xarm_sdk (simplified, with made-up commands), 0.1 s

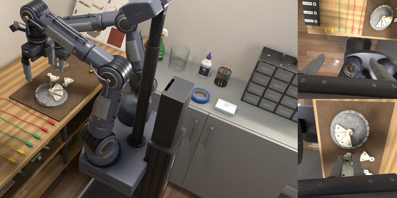R 445 -55 1026, 0 -1 -100, 99 11 0, 22. L 303 219 1245, 0 0 -100, 0 -100 0, 110. Base. Camera -359 936 1983, 24 -71 -66, -89 -43 14
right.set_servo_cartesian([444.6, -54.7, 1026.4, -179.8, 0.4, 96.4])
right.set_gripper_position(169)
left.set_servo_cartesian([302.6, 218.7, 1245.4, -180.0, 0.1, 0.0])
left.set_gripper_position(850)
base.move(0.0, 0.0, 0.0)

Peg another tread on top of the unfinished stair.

right.set_servo_cartesian([449.6, -13.6, 1022.0, -179.9, -0.1, 104.9])
right.set_gripper_position(0)
left.set_servo_cartesian([302.5, 218.8, 1245.5, -180.0, 0.0, 0.0])
